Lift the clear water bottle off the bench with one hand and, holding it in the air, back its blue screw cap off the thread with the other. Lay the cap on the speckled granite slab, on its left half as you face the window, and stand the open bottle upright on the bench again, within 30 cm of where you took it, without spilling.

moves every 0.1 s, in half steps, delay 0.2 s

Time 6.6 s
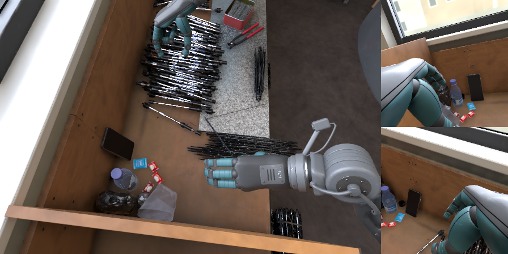C567 R488615356504591460400505501033t515514624i515580626m506543574r490541566e566587447 L519621282457584533590534529078t515500624i521407625m504407625r487406622e628620218

R508506500464492498500 L462538500535450516500
R508502504464494498500 L468540498533448514500
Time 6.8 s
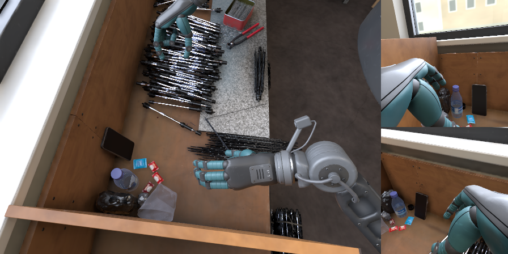C567 R489616355506585448400506498033t515514624i515580626m506543574r490541566e567592450 L513623284445575536581536546078t515500624i521407625m504407625r487406622e626623220

R508498506464492498500 L474546498529446512500e460594572
R510496509464492498500 L478552501528446508500e459592584
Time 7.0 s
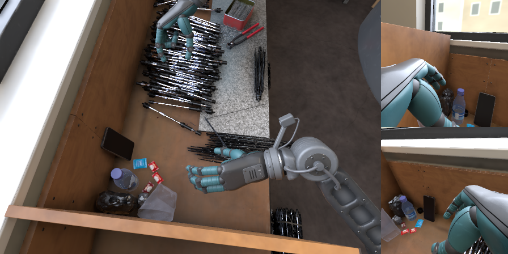C567 R490617354508578438400506494033t515514624i515580626m506543574r490541566e569597454 L508627283435567535569533565078t515500624i521407625m504407625r487406622e622630224

R509494511464494496500 L478556505524444507500e456588598
R509492515464494496500 L477560511522442507500e455580608
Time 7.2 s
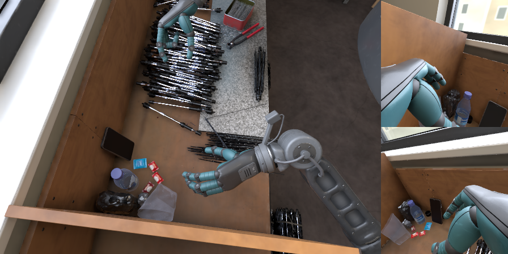C567 R491616355511569428401506491033t515514624i515580626m506543574r490541566e571602457 L505632283426560528553528580078t515500624i521407625m504407625r487406622e618640231

R509490519464492498500 L477568521522442507500e455570616
R509488521464492498500 L476574529520442507500e453556619
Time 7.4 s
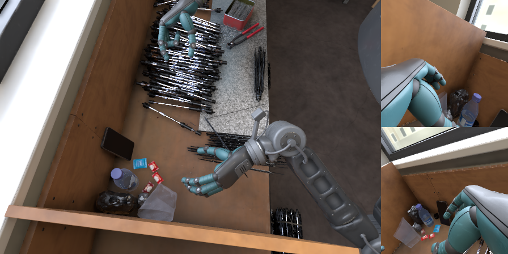C567 R492615355513559420401506488033t515514624i515580626m506543574r490541566e574606459 L503637283419556518535521592078t515500624i521407625m504407625r487406622e613650241

R509488523466494498500 L474576538515446509500e451542619
R509488525470494498500 L471570546511450509500e451528619
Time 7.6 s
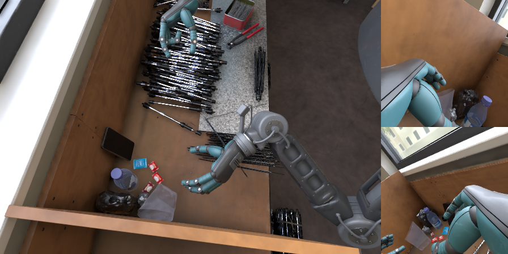C567 R494614357516548414401505484033t515514624i515580626m506543574r490541566e576611461 L500644285415553505514513598078t515500624i521407625m504407625r487406622e608657253

R507488522474494498500 L471564548510458507500e463522622
R505488520476496499500 L473554546508466506500e471510610
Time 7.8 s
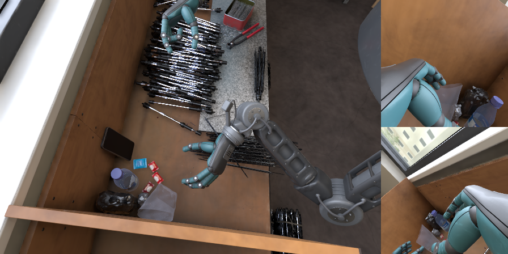C567 R495612359519537409402503481033t515514624i515580626m506543574r490541566e579616462 L497652288414551490493507599078t515500624i521407625m504407625r487406622e603662266

R505492516482496499500 L478546537504476504500e475500581
R505494512486498499500 L482534527502482504500e477494553
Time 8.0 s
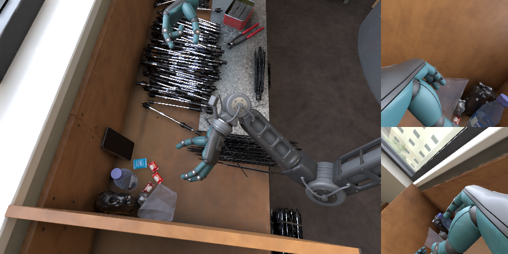C567 R496610362521528406402501479033t515514624i515580626m506543574r490541566e581621462 L494659293415549478477503597078t515500624i521407625m504407625r487406622e599664279

L489518513502490502500
hold
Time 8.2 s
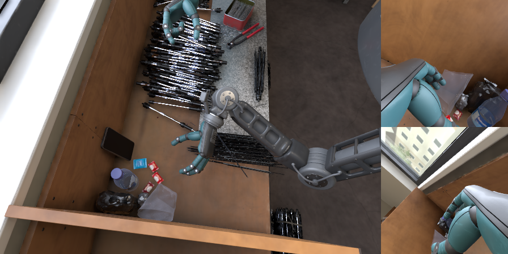C567 R496609364522521405403500477033t515514624i515580626m506543574r490541566e583624462 L492664297417548471467501595078t515500624i521407625m504407625r487406622e596664288

R500498500498498500500 L500500500
hold
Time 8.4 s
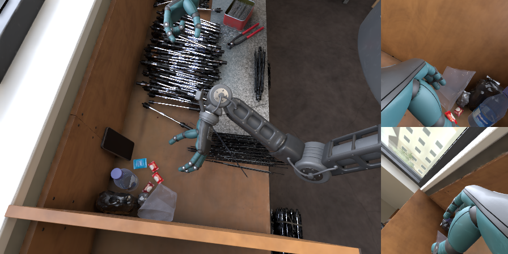C567 R497608364523518404403500477033t515514624i515580626m506543574r490541566e584625462 L491666299418547467463500593078t515500624i521407625m504407625r487406622e594664292

R500500500500500498500
hold
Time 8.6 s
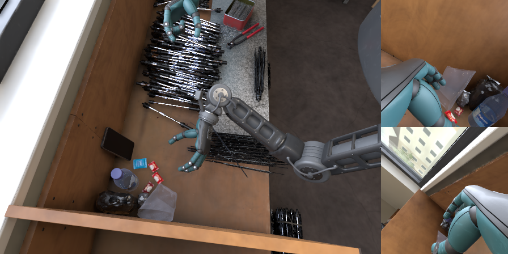C567 R497608364523517404403499476033t515514624i515580626m506543574r490541566e583625462 L491666299418547467463500593078t515500624i521407625m504407625r487406622e594664292

hold
B501500500
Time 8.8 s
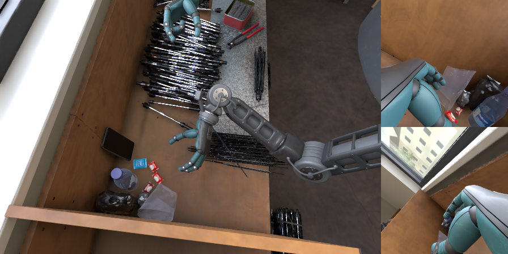C567 R497608364523517404403500476033t515514624i515580626m506543574r490541566e583625462 L491666299418547467463500593078t515500624i521407625m504407625r487406622e594664292

R500500500 B510500500
B525499500
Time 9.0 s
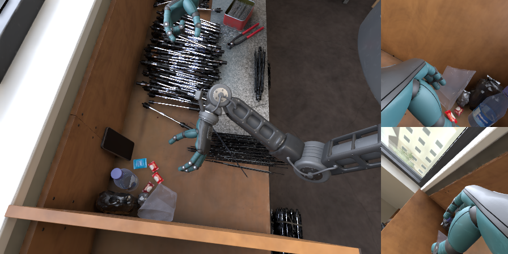C567 R497608364523517404403500476033t515514624i515580626m506543574r490541566e583625462 L490666299418547467463500593078t515500624i521407625m504407625r487406622e594664292

B537499500
R490494503500500502500 B539500500
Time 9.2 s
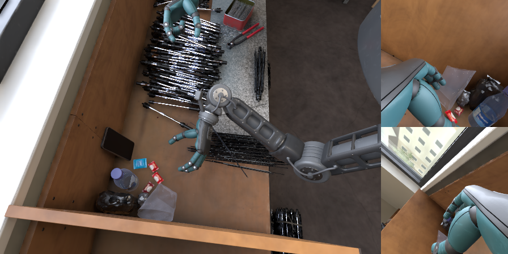C567 R496609364523517404403501476033t515514624i515580626m506543574r490541566e582625462 L490666299418547467463500593078t515500624i521407625m504407625r487406622e593664292

B530500500
hold
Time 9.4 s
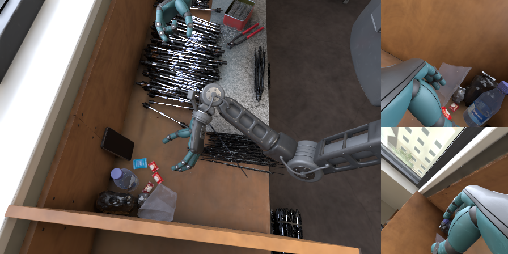C567 R488609366523517404403500477033t515514624i515580626m506543574r490541566e575625463 L483666301418547468463500593078t515500624i521407625m504407625r487406622e586664293

hold
hold
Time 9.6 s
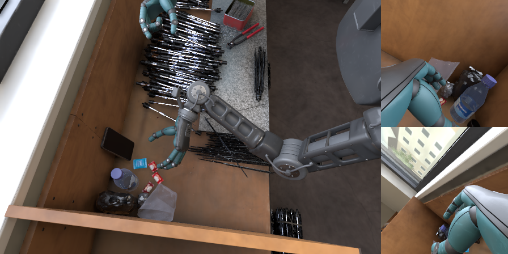C567 R479607366523517404403499477033t515514624i515580626m506543574r490541566e568625464 L473665301418547467463500593078t515500624i521407625m504407625r488406622e578664294

hold
hold
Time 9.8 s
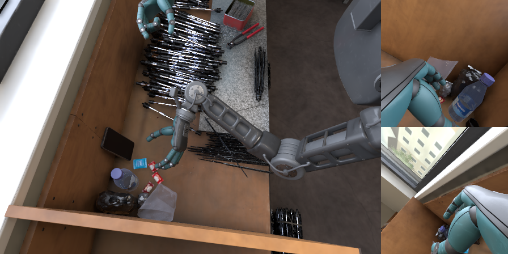C567 R480608367523517404403500476033t515514624i515580626m506543574r490541566e567625464 L474666301418547467463500593078t515500624i521407625m504407625r487406622e578664294

L496498500
hold
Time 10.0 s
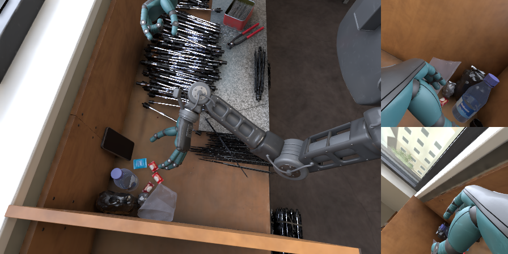C567 R481608366523517404403500477033t515514624i515580626m506543574r490541566e568625464 L475666301418547467463500593078t515500624i521407625m504407625r487406622e578664294

hold
hold
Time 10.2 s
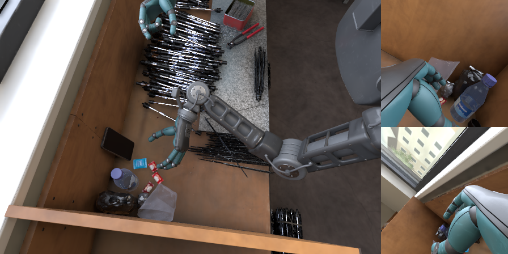C567 R480608366523517404403500477033t515514624i515580626m506543574r490541566e567625464 L474666301418547468463500593078t515500624i521407625m504407625r487406622e578664294

L496500498t500498500i500502500m500501500r500501500
L483508487500494500500t500495501i500503501r500503500
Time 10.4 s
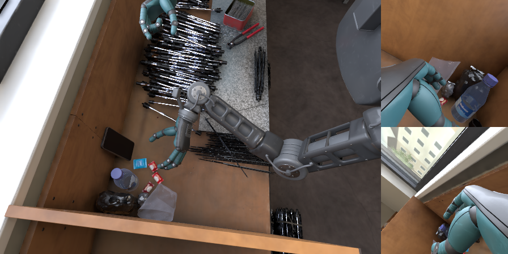C567 R481608366523517404403500477033t515514624i515580626m506543574r490541566e567625464 L475666301418547468463500593078t515500624i521407625m504407625r487406622e578664294

L466516474500486500500t501486501i500508501m500504500
L446524461500480500500t500495500i500503500m500502500
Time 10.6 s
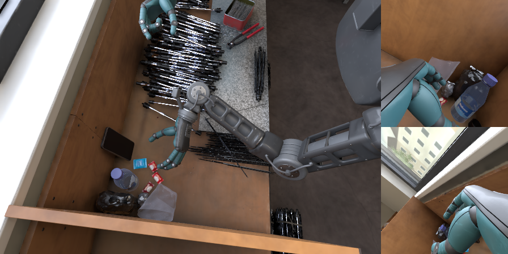C567 R480608366523517404403500477033t515514624i515580626m506543574r490541566e567625464 L474666301418547468463500593078t515500624i521407625m504407625r487406622e578664294

L435528452502476500500t500489500i500507500m500504500
L435526450502478500500t500507499i500496499m500499500
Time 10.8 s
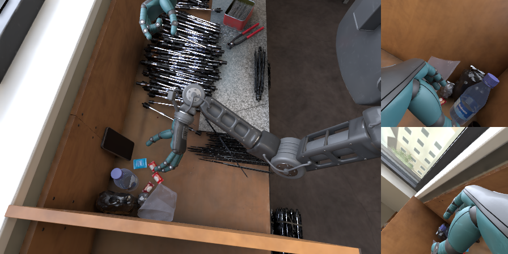C567 R481608366523517404403500477033t515514624i515580626m506543574r490541566e567625464 L471668298420547463459500591070t515494625i521410626m504408625r488408622e575662296

L439520454500482500500m500499500
L448514463500488500500
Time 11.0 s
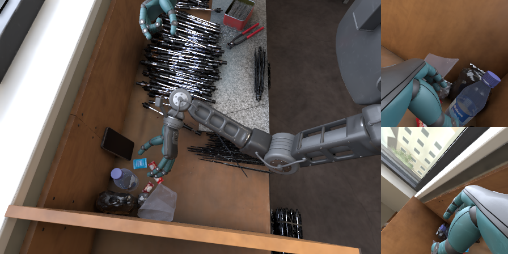C567 R480608366523517404403500477033t515514624i515580626m506543574r490541566e567625464 L464671293423547457451500587063t515489625i521413626m504410625r488409622e569659298

L458508469
L471506478502498500500
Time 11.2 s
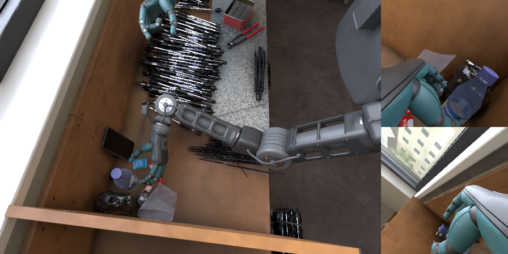C567 R480608366523517404403500477033t515514624i515580626m506543574r490541566e567625464 L457673288426547451445500583069t515494625i521411625m504410625r488409622e562654301

L481504485
L490500493500498500500
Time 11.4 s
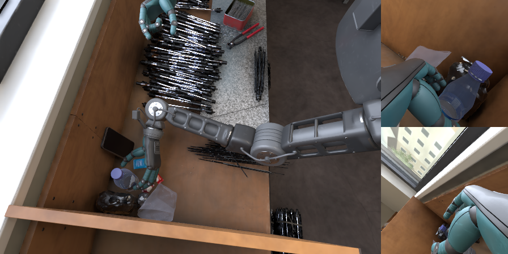C567 R480608366523517404403500477033t515514624i515580626m506543574r490541566e567625464 L452674285427547449443500582072t515497624i521409625m504409625r488409622e557650302

hold
L500500500
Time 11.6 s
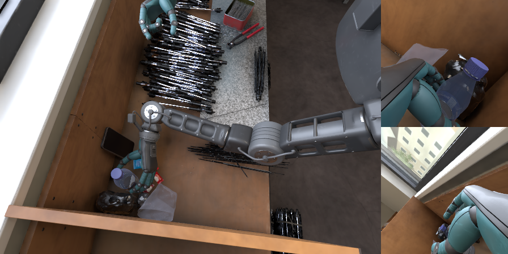C567 R481608366523517404403500477033t515514624i515580626m506543574r490541566e567625464 L450675283428547449442500582073t515497624i521409625m504409625r488409622e555648302

hold
Lt500494500i500507500m500505500r500505500
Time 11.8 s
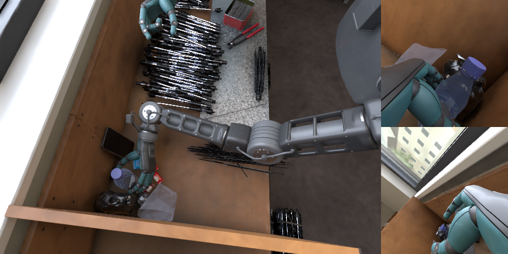C567 R480608366523517404403500477033t515514624i515580626m506543574r490541566e567625464 L450674282428547448442500581073t515497624i521409625m504409625r488409622e554647302

hold
Lt500494500i500506500m500505500r500505500
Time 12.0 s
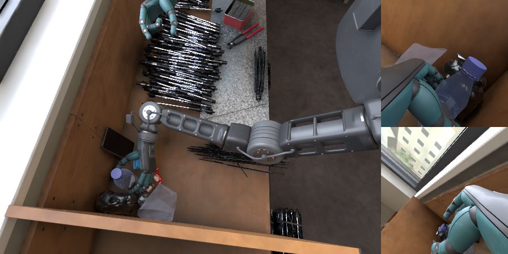C567 R481608366523517404403500477033t515514624i515580626m506543574r490541566e567625464 L450674282428547448442500581072t515497624i521409625m504409625r488409622e554647302

Lt500495500i500506500m500505500r500505500
Lt500495500i500506500m500505500r500505500
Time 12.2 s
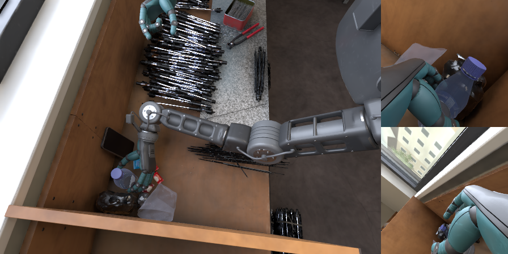C567 R480608366523517404403500477033t515514624i515580626m506543574r490541566e567625464 L450674282428547449442500581062t515492624i521415625m504414625r488413622e554647302

Lt499496500i500505500m500505500r500505500
Lt499496500i500500501m500505500r500505500
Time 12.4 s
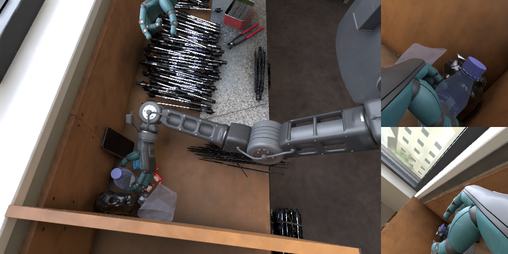C567 R481608366523517404403500477033t515514624i515580626m506543574r490541566e567625464 L450674282428547448442500581056t516489624i521418625m504417625r488416622e554647302

Lt500501500i500499500m500505500r500505500
Lt500497500i500503500m500501500r500505500
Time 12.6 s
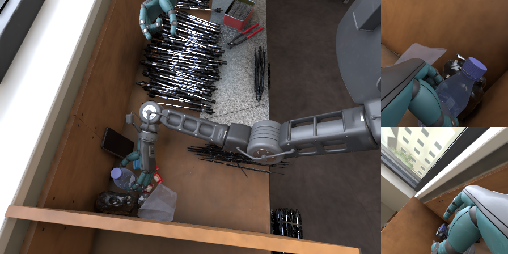C567 R481608366523517404403500477033t515514624i515580626m506543574r490541566e567625464 L450674282428547448442500581053t515488624i521420625m504419625r488419622e554647302

Lt501490499i500506499m500502499
Lt501482498i500509499m500503499
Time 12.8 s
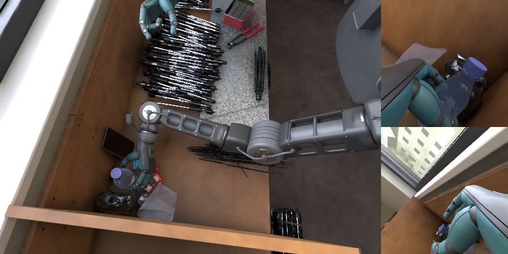C567 R481608366523517404403500477033t515514624i515580626m506543574r490541566e567625464 L450674282428547448442500581054t515489624i521419625m504421626r488422622e554647302

Lt501482498i500509499m500504499r500503499
Lt500482498i499511499m500506499
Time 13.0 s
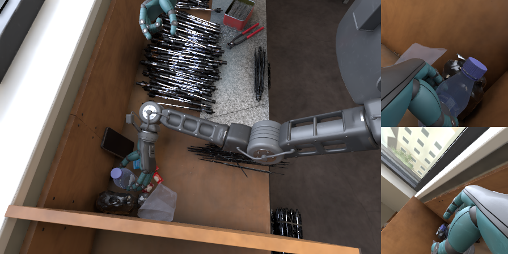C567 R481608366523517404403500477033t515514624i515580626m506543574r490541566e567625464 L450674282428547448442500581051t515487624i521421625m504421625r488423622e554647302

hold
Lt500483497m500506499
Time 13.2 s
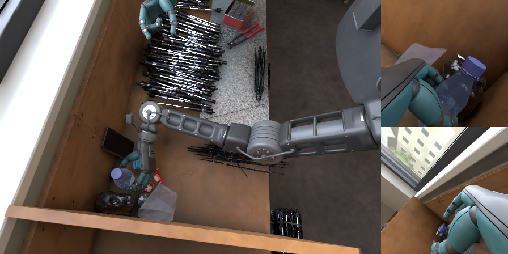C567 R480608366523517404403500477033t515514624i515580626m506543574r490541566e567625464 L450674282428547449442500581049t516485624i521421625m504421625r487424622e554647302

hold
hold
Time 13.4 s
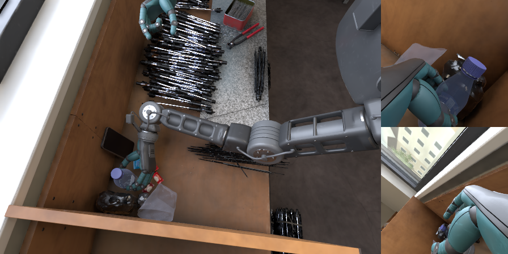C567 R480608366523517404403500477033t515514624i515580626m506543574r490541566e567625464 L450674282428547449442500581047t515484624i521423625m504422625r487424621e554647302

L502486504500502500500t501478496i500514498m500507499r500503500
L506470508500504500500t501476495i500515497m500507498
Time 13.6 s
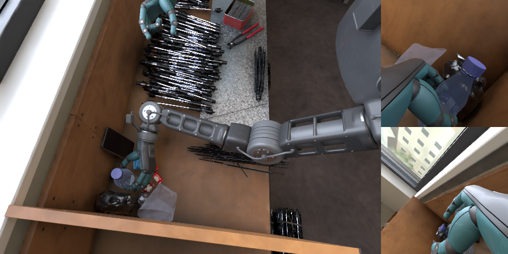C567 R480608366523517404403500477033t515514624i515580626m506543574r490541566e567625464 L450674282428547448442500581046t515483624i521423625m504423625r487425621e554647302

L511450517500510500500t501474494i500517497m500509498r500504500
L514436527500516500500
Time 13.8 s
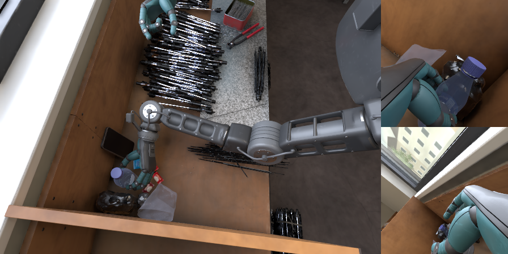C567 R481608366523517404403500477033t515514624i515580626m506543574r490541566e567625464 L450672283428547449442500582045t515483624i521423625m504423625r487425621e555647302

L525434544500524500500e535530476
L534442560498534500500e544536473
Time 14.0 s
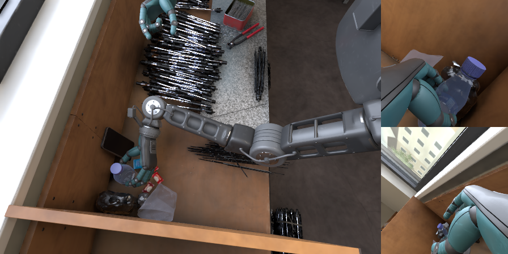C567 R480608366523517404403500477033t515514624i515580626m506543574r490541566e567625464 L451667285425547453446500584044t515483624i521424625m504424625r487426622e557649301

L538452568498538500500t502474494i500515497r501504499e547536477
L540456571500538500500e543532481
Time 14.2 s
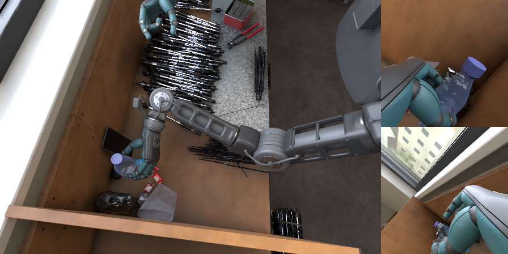C567 R480608366523517404403500476033t515514624i515580626m506543574r490541566e567625464 L454660291421547460455500589043t515483624i521425625m504424625r487426622e560652298

L538456570500540500500
L538456570500540500500
